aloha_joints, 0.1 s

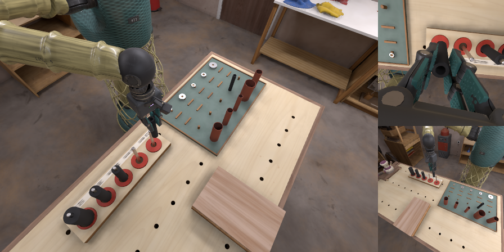R joints 121 48 61 102 -71 -80 -137, 750 -256 1168, 0 2 -100, 7 -100 -2, 21. Torso joints 740. Base. Camera 1072 -383 1697, -37 35 -86, 63 78 4
[2.108, 0.832, 1.061, 1.774, -1.232, -1.401, -2.388, 0.19, 0.740, 0.000, 0.000, 0.000]

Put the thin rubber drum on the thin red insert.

[2.135, 0.899, 1.041, 1.764, -1.238, -1.438, -2.433, 0.10, 0.740, 0.000, 0.000, 0.000]
